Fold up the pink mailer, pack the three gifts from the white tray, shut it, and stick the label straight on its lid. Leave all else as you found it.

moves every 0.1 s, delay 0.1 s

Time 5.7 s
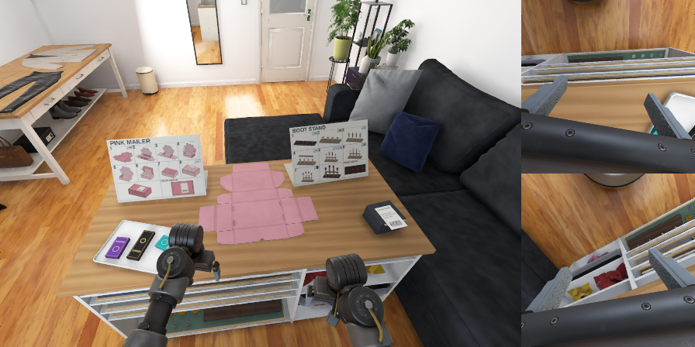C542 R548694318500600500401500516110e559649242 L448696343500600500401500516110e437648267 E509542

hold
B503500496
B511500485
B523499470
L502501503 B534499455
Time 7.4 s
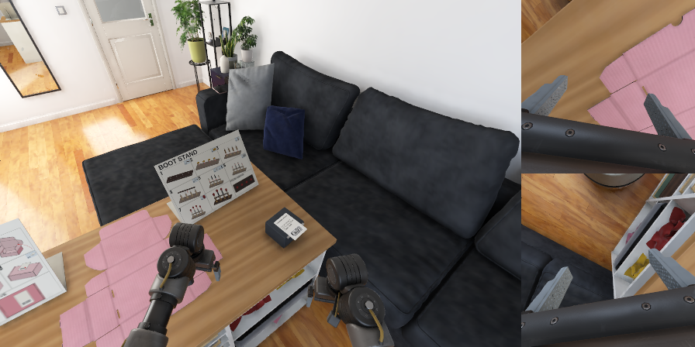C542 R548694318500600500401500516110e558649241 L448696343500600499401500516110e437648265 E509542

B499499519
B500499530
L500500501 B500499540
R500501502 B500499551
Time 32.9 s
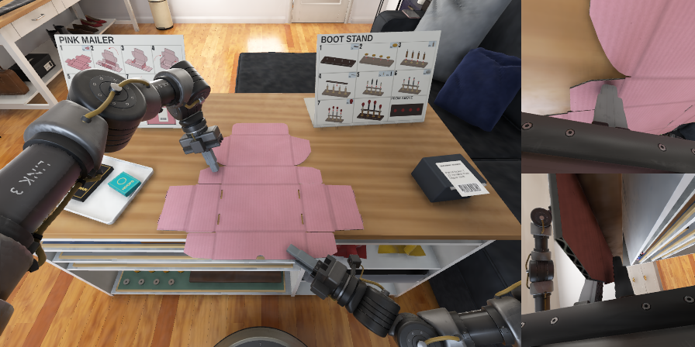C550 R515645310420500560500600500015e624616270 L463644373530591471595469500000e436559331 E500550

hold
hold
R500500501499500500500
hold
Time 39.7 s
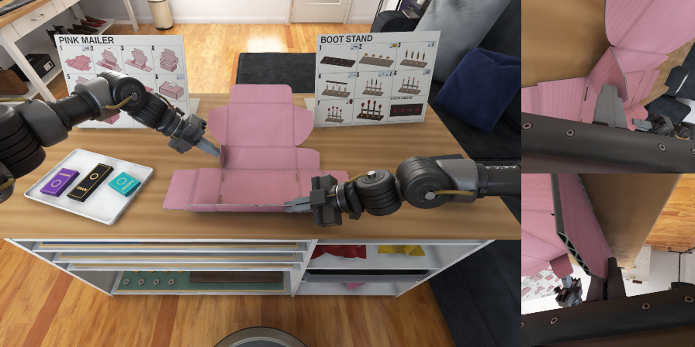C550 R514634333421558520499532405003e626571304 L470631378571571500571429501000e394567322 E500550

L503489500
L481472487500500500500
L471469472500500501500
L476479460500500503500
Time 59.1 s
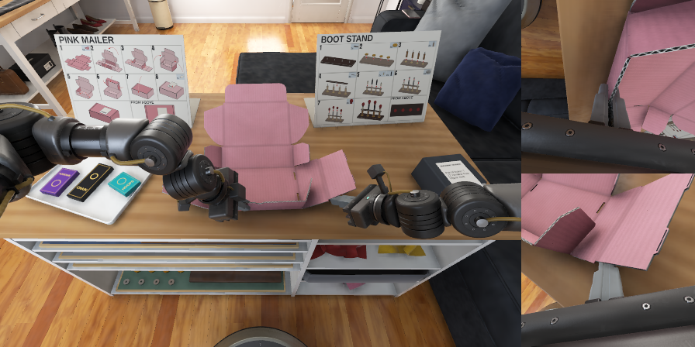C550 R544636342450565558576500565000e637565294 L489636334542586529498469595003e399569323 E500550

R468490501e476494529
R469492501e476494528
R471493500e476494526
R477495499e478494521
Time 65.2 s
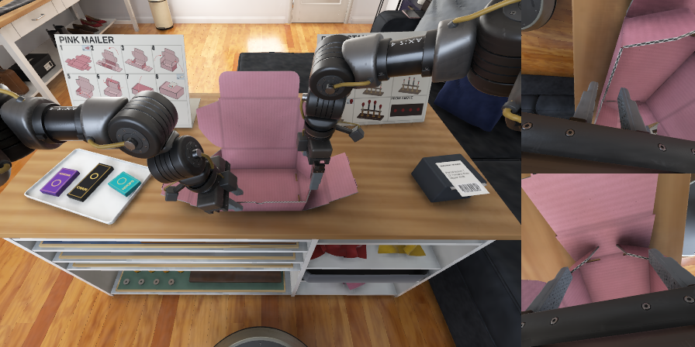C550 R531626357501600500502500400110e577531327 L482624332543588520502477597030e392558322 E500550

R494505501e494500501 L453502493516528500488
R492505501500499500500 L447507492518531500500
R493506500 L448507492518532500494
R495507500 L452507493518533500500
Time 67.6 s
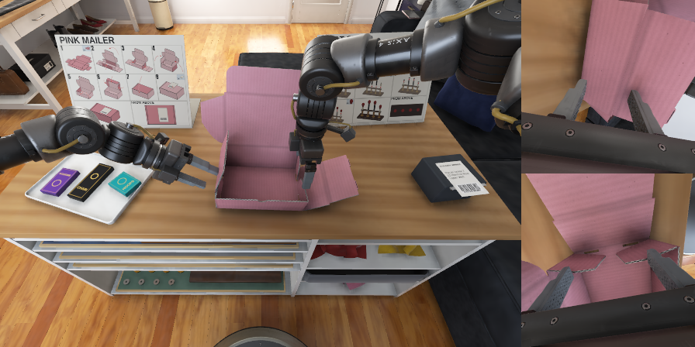C550 R527627358501600501503501400092e573531328 L468624350579561502561421501060e369571304 E500550

R499512501499500501474 Le503496504
R498511501
R499509500
hold
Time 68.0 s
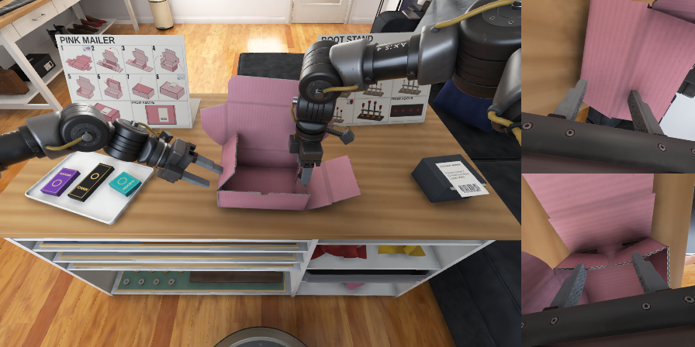C550 R527628358501600501502501400066e574532328 L468624350579561502561421501060e369570305 E500550

hold
L509505501499500510500
L514507501499500520500
L516508501499501525500
L512511501499501526500
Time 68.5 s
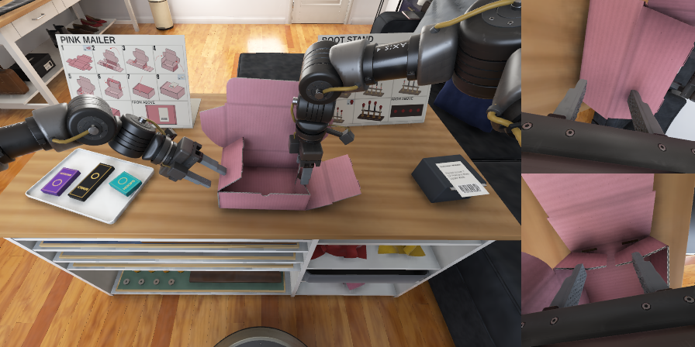C550 R527628358501600501503501400066e574533328 L471625350571571501571429502060e375566310 E500550

L507513501499500526500
L503516501499500525494
L501520501499500525500
L499524501499500525492e553485522
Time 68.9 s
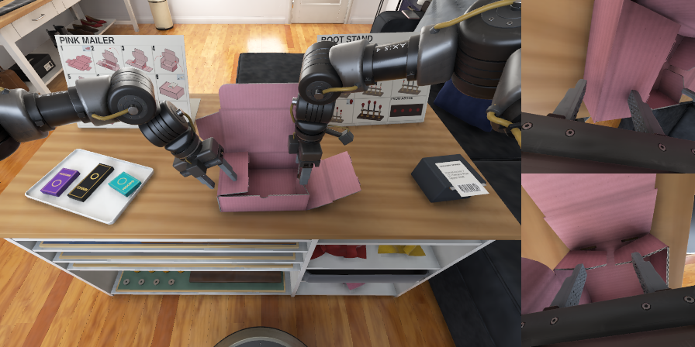C550 R526628358500600501503501400065e573533328 L474630350542591500591458502060e391557322 E500550

L497524501500500523492e550484518
L494522500500500521500e547485513
L493521500499500517495e541487509
L494519501499500512500e531490506
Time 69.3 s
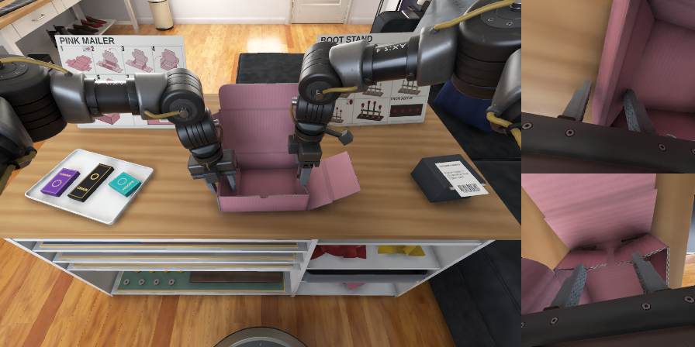C550 R526628358500600501503501400065e573533328 L473639349509600500600491502042e415549330 E500550

L492510502500500507492
L490502501
L489498500500500502492
R500509500 L491495500499500501500
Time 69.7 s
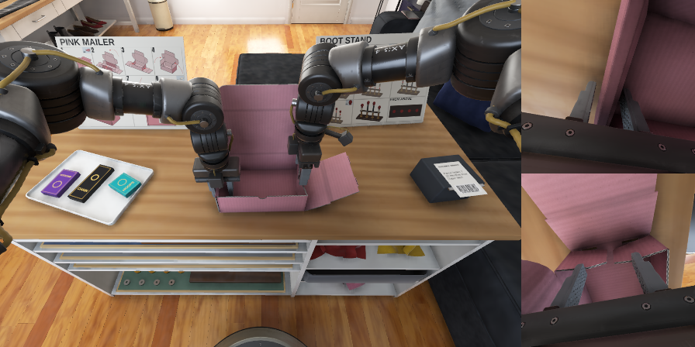C550 R525629358499600501503501400065e573533329 L470643350501600500600499502029e417548330 E500550

L495496500499500501492
hold
R502508500499500499500
L498501501500500501492
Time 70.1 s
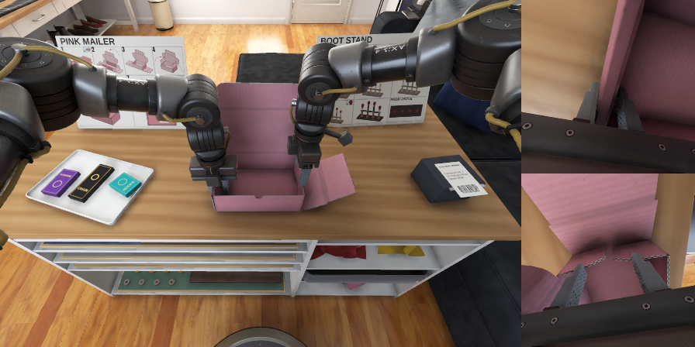C550 R526629358500600501503501400065e573533328 L469641350501600500600499502025e417547330 E500550

hold
hold
hold
L499501501499500501492
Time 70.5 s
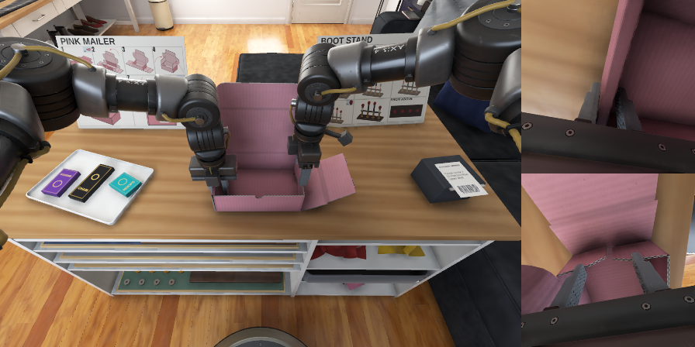C550 R526629358500600501503501400065e573533328 L469641350501600500600499502023e417547330 E500550

hold
L500500501
L500498501500500501500
L500496501
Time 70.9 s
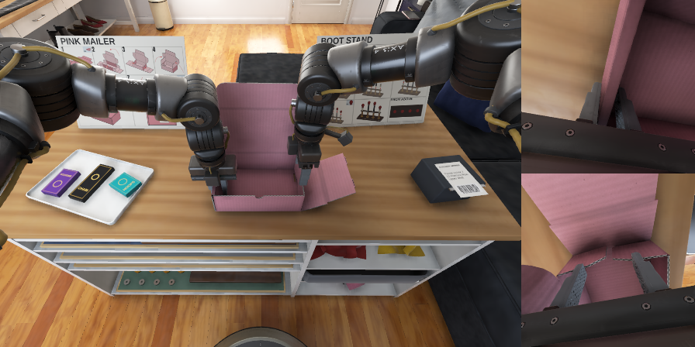C550 R526629358500600501503501400065e573533328 L469641350501600500600499502021e417547330 E500550

L500497501500500500492
R501508500
hold
hold
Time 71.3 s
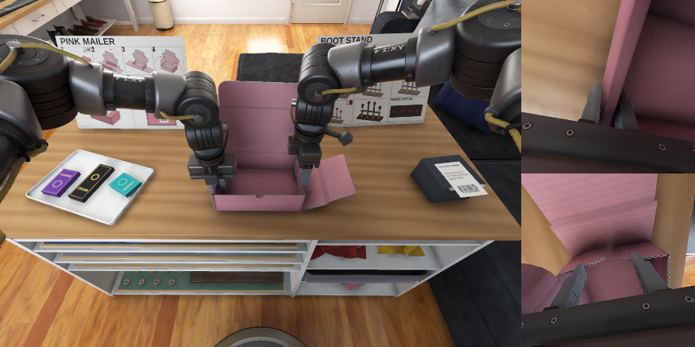C550 R526629358501600501503501400065e573533328 L469640350501600500600499502017e417546330 E500550

L501501501500500501493
hold
hold
hold
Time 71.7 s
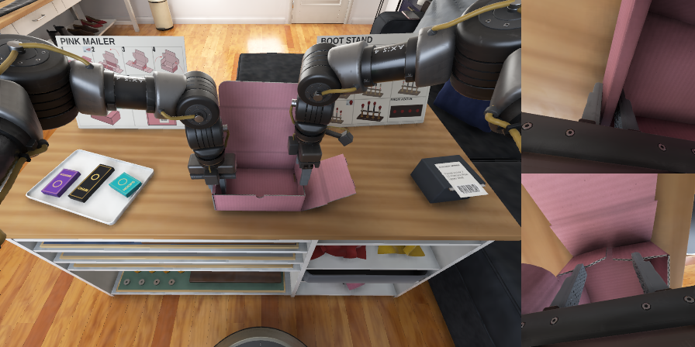C550 R526629358501600501503501400065e573533328 L469640350500600500600500502017e417546330 E500550

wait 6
L501503501500500503500
L500505501500500505510e515496502
L500507501500500507503e520495502
L500507501500500507513
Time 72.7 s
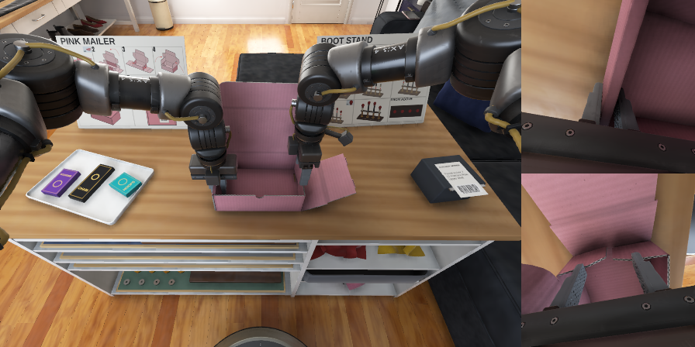C550 R526629358501600501503501400065e573533328 L469640349498600500600502502017e420546330 E500550

L499507501499500508500
L499505501499500507500e519498502
L499505501500500505500e515497501
hold
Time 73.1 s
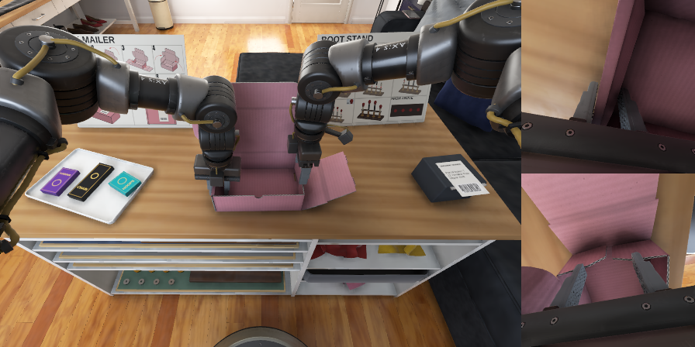C550 R526629358500600501503501400066e573533328 L469642349488599499599512502030e427545331 E500550

hold
L500502501500500500490
L500502501500500501490
L500502501500500501490
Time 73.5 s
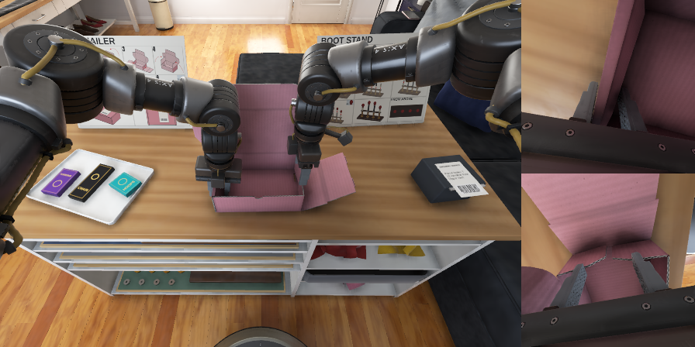C550 R526629358500600501503501400065e573533328 L468643350487599500599513502031e429544331 E500550

L500502501500500501490
L502503501499500501490
L502502500499500501490
L502502500500500502491
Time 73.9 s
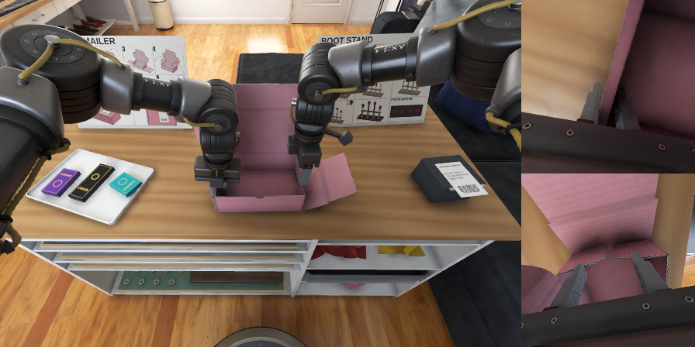C550 R526629358501600501503501400066e573533329 L468643350488599500599512502017e428544331 E500550

L503502501500500502492
L502503501500500502493
L502503501500500500493
L503502501500500499500
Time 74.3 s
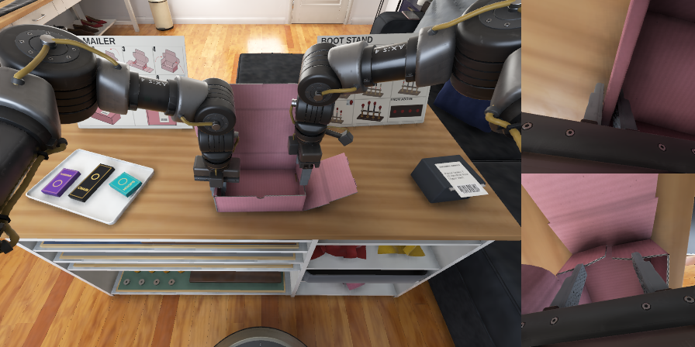C550 R526629358501600501503501400065e573533329 L468642350490599500599510502014e426544331 E500550

L503502501500500498500
L503501501500500497500
L503501501500500496495
L502501501500500497495
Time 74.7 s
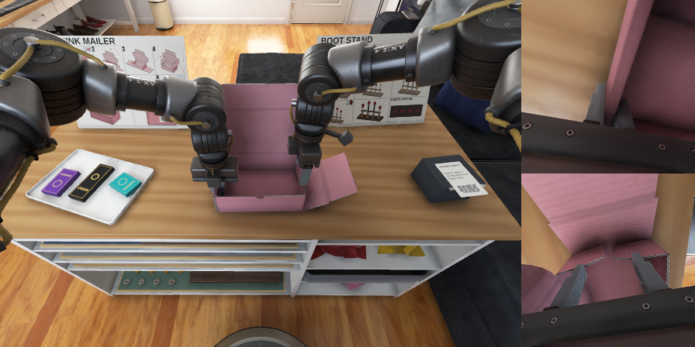C550 R526629358501600501503501400065e573533329 L469642350497600500600503502010e421545330 E500550

hold
L502500501
hold
L502500501499500499500
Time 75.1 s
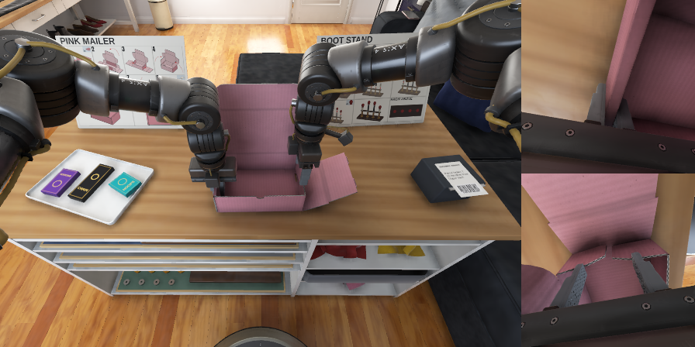C550 R526629358501600501503501400065e573533328 L469642350499600500600501502009e419545330 E500550

hold
hold
L502506501
L502511500
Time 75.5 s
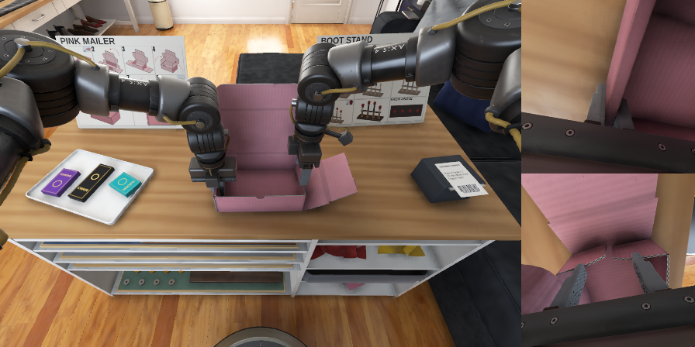C550 R526629358501600501503501400065e573533329 L469643350500600500600500502009e419546330 E500550

L502516500
L502521500
L502521500
hold
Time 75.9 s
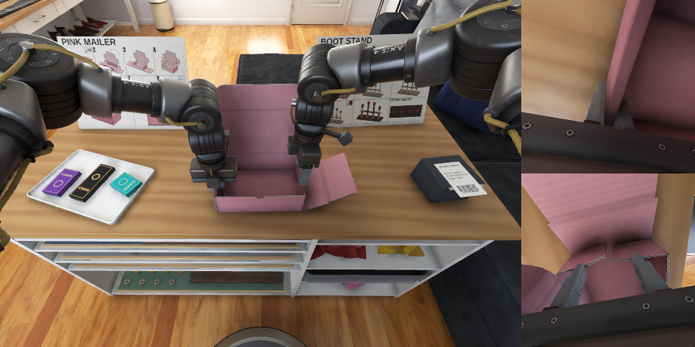C550 R526629359500600501503501400066e573534329 L469643351499600500600501502010e419546331 E500550

L502519500499500499500
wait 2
L502514500
L501510500
L501505500
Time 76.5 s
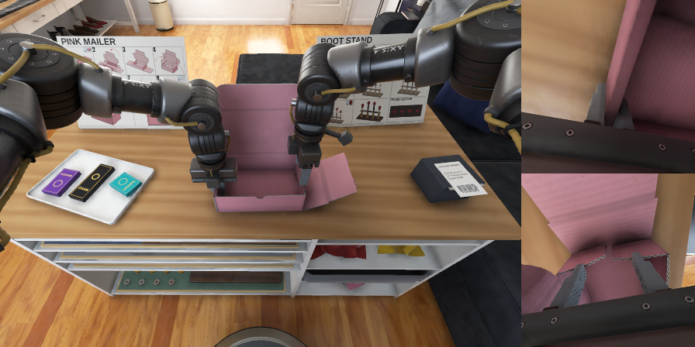C550 R526629358501600501503501400066e573533329 L469643350499600501600501502009e419546331 E500550

L501502500499500499515
L501501500
hold
R501508500 L499500501
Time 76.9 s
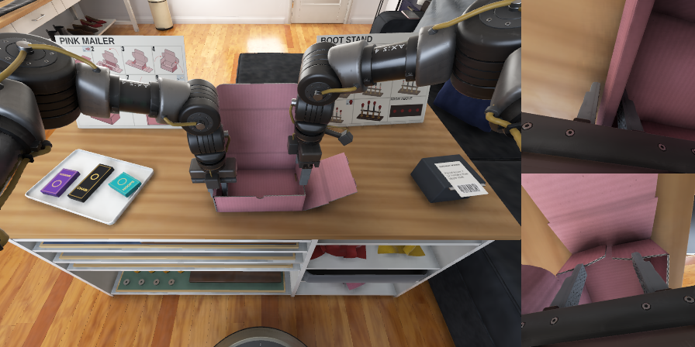C550 R526629358500600501503501400065e573533328 L469643349500600500600500502024e418546330 E500550

hold
hold
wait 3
L501502502
hold
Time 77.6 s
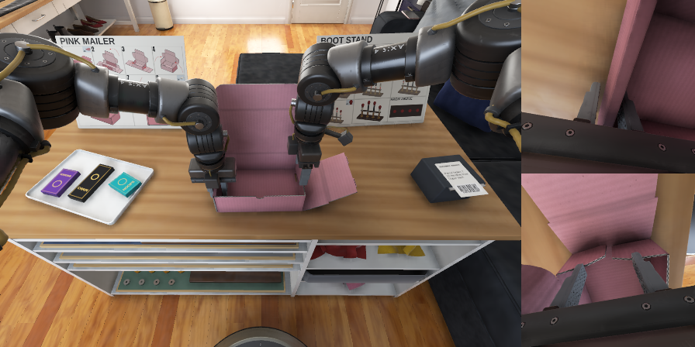C550 R526629358501600501503501400065e573533328 L468643349500600500600500502024e418546330 E500550

R501508500
hold
hold
L501482501
L501462501
